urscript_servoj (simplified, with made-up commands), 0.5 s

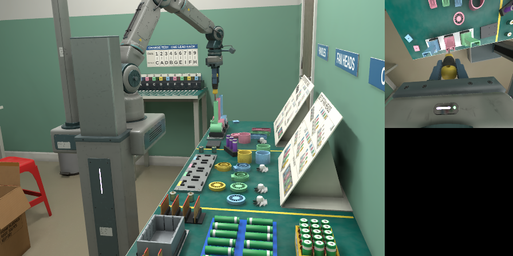R joints 21 31 -17 93 10 58 56, 506 -298 1063, 0 0 -100, -99 14 0, 31. Torso joints 583. Base. Camera -1285 -548 1285, 95 20 -24, 20 -98 -4
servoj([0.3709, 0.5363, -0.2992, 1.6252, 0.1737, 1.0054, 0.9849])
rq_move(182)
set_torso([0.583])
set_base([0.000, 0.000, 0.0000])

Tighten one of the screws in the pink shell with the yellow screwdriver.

servoj([0.5567, 0.5235, -0.0347, 1.6200, 0.0237, 0.9926, -0.0734])
rq_move(254)
set_base([0.000, 0.000, -0.0003])
